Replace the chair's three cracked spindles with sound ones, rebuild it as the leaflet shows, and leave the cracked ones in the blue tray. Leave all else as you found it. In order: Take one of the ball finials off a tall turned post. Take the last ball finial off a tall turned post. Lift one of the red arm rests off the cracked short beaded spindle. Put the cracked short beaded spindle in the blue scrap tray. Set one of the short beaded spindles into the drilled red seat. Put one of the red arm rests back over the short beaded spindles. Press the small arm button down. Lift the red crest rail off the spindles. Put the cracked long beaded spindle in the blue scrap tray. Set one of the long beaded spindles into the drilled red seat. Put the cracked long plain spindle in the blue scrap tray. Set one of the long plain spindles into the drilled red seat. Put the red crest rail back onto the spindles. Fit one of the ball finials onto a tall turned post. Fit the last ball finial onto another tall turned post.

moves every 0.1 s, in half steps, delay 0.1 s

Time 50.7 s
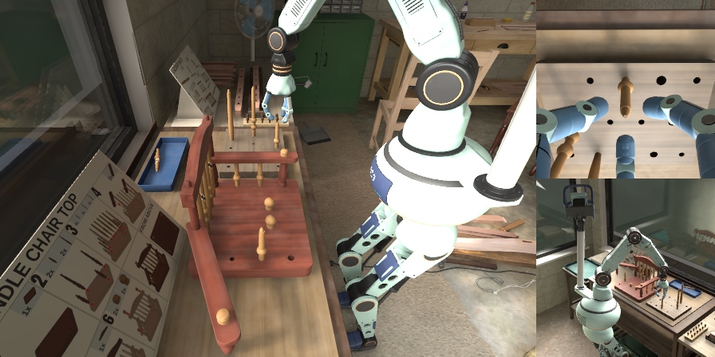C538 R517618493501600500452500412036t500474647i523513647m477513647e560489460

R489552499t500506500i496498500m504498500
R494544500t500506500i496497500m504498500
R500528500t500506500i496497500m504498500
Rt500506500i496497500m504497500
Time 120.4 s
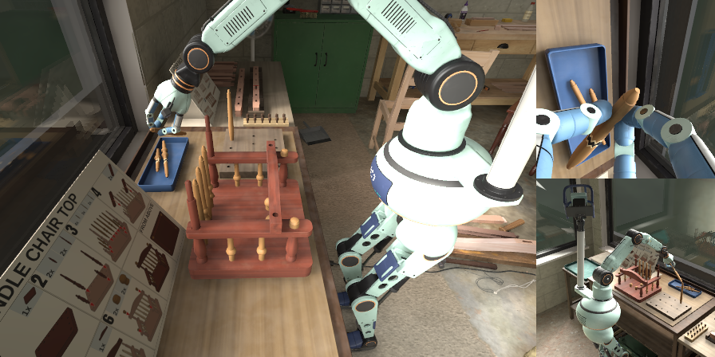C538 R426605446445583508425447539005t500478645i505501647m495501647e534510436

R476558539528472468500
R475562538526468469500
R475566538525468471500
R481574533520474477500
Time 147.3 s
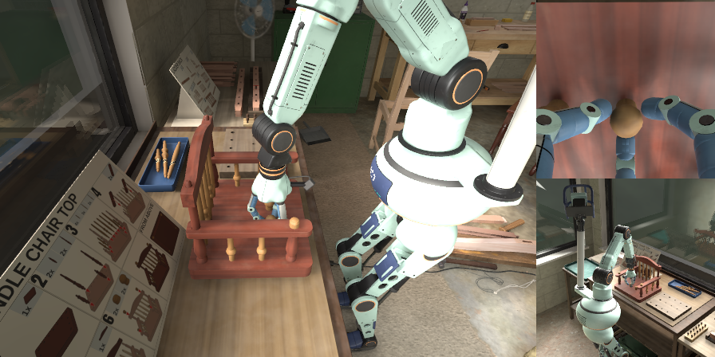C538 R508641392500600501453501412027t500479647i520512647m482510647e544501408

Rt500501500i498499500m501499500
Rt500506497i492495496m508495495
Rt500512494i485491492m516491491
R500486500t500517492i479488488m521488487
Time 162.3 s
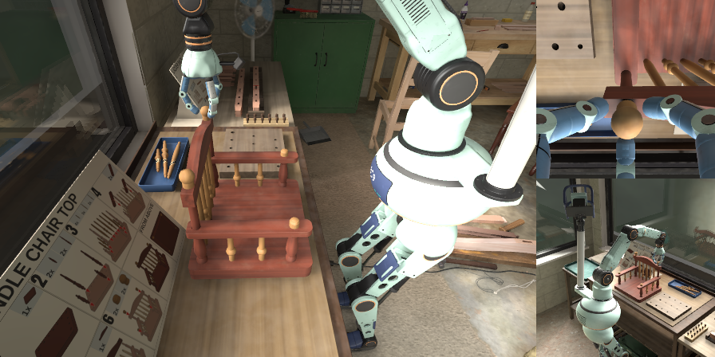C538 R466584435501600500452501412036t500474647i522513647m477513647e548494432

R496474498
R497476497
R499488498
hold
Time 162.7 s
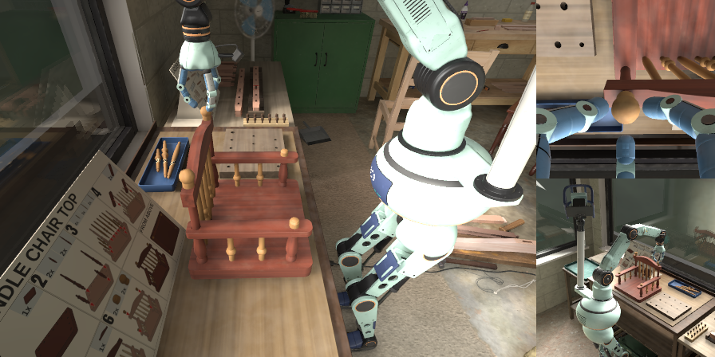C538 R465580435501600500452501412036t500474647i522513647m477513647e548493432

hold
Rt500506500i495497500m506497500
Ri496498500m505497500
R500502500t500509497i489494495m512493495
Rt500504500i496498500m504497500
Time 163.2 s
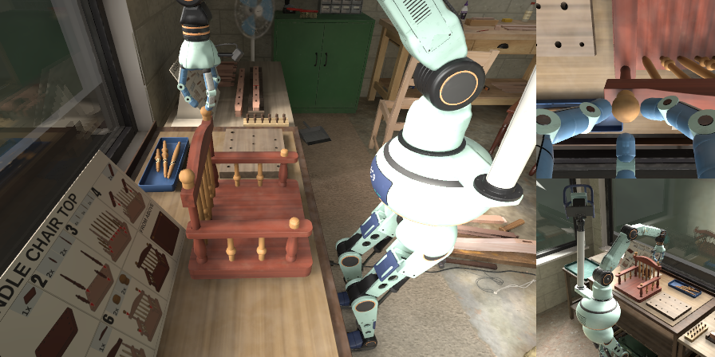C538 R465580435501600500452501412027t500479646i519511646m481511647e548493432

Rt500504501i497498501m503498501
Rm501500502
Rt500503501i497498501m503499501
Rt500509496i488493494m512493494
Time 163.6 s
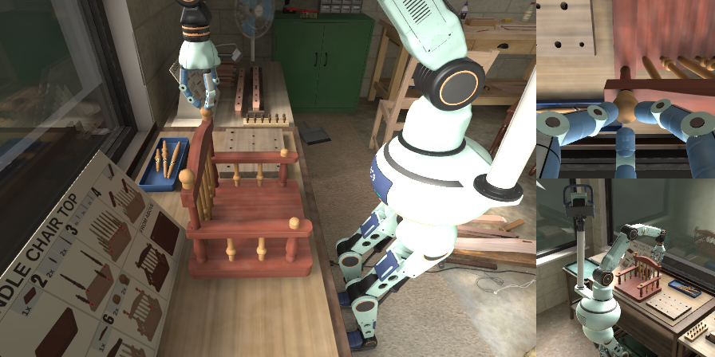C538 R465580435501600500452501412017t500484647i515509647m486508647e548493432

Rt500519489i477486484m524486484
Rt500499500i501500500m499500500
R500502500i506504504
R500504500
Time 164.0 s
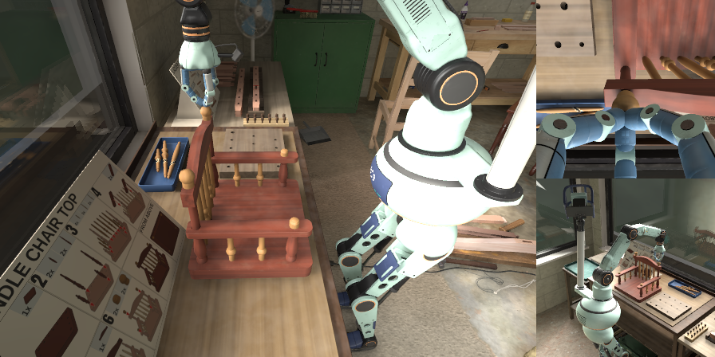C538 R465580435501600500452501412001t500490644i508504643m493504644e548493432

R500506500
R500508500
R500508500
R500514500
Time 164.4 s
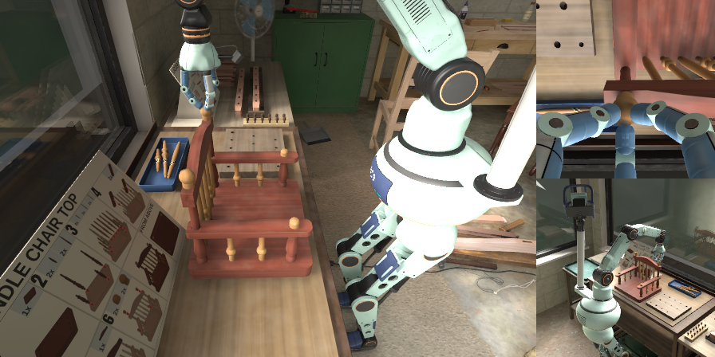C538 R465581435501600500452501412011t500486646i512507646m488506646e548493432

R500520500m499501501
R501524502i500501501
R501528502t500502499i498499499m502500499
Rt500505498i494497498m506497498
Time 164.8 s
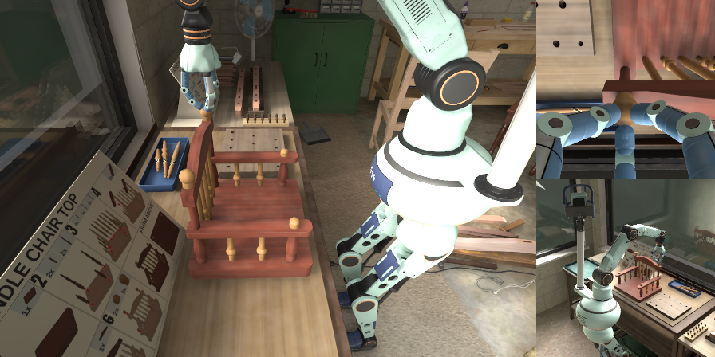C538 R465582435500600500452500412011t500486646i512506645m488506646e548493432

Ri494497498
R498526501
hold
R500522500m506498498
R500498500t500497500i500501500m499501500
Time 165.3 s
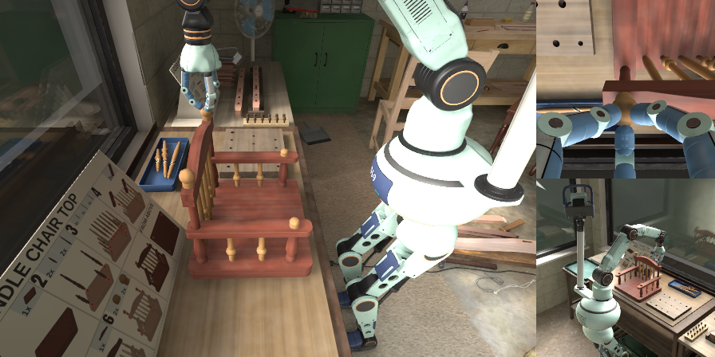C538 R465582435500600500452500412011t500487646i512506645m488506645e548493432

R501468502t500485501i512508501m488508501
R515434502t500478501i520512501m480512501
R537418503t500479500i520511501m481512501
R566430503t500488500
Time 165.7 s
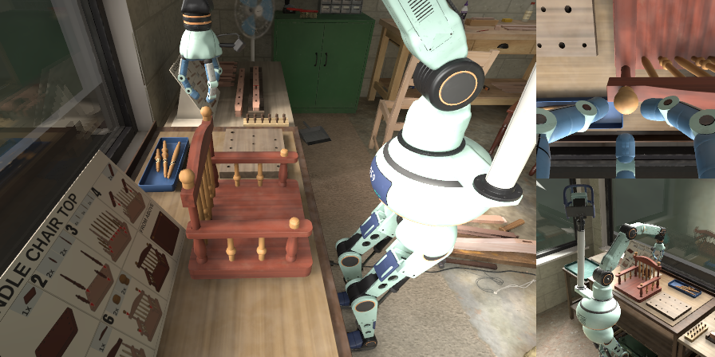C538 R468572435501600500452501412041t500470647i524514646m476514646e551491432

R590448504
R603460503m498501500
R602466501
R589476502
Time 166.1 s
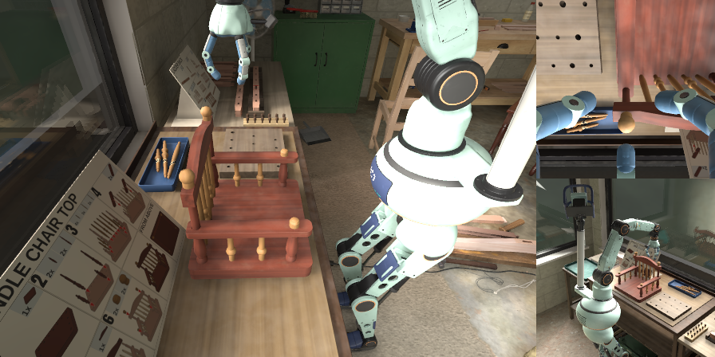C538 R490560436500600500452500412059t500462647i533519646m468519646e574476432

R567486500
R534494500
R511500501
R500502500
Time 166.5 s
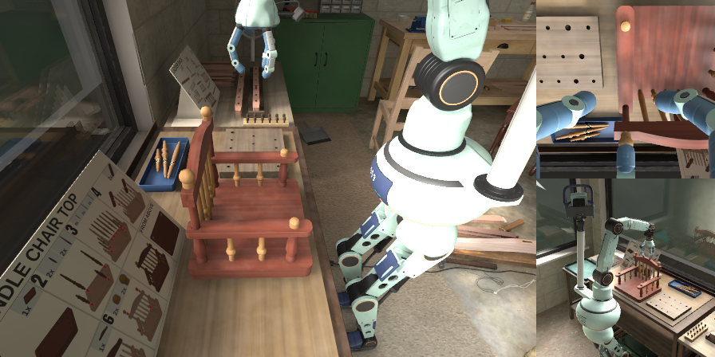C538 R499558436500600500452501412059t500462647i533519646m468519646e583473432

hold
hold
hold
hold
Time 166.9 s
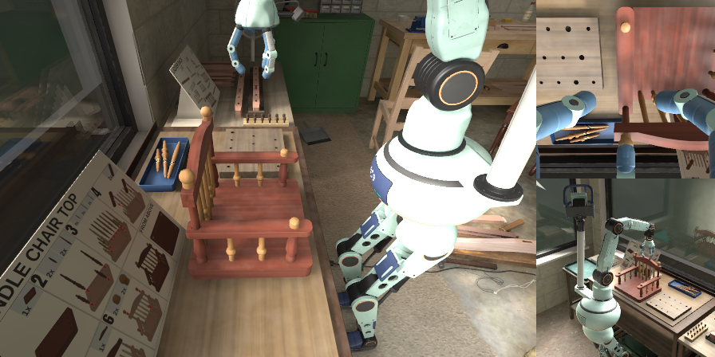C538 R499558436501600500452501412059t500462647i533519646m468519646e582473432

hold
hold
hold
hold
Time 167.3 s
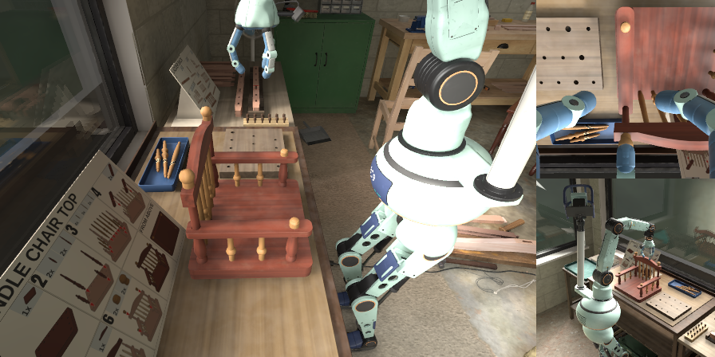C538 R499558436501600500452501412059t500462647i533519646m468519646e582473432

hold
hold
hold
hold
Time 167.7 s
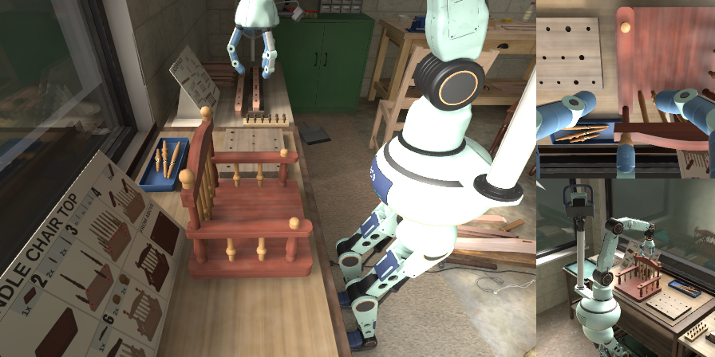C538 R499558436501600500452501412059t500462647i533519646m468519646e582473432

done
